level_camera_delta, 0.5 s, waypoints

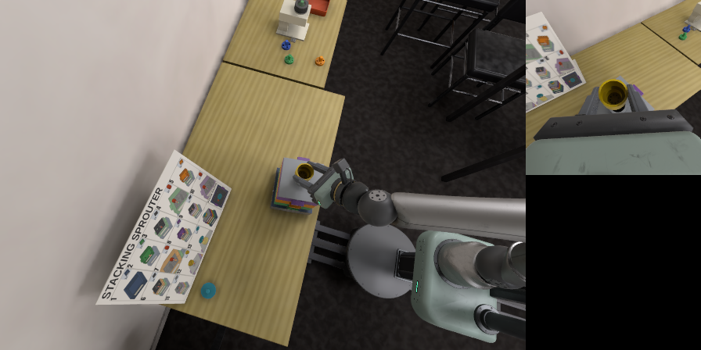R 142 638 202, -54 64 55, 71 0 70, 48. Base. Camera 906, 4 96 29, 100 -4 0

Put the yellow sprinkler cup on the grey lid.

R507514501500497500490 B500500500
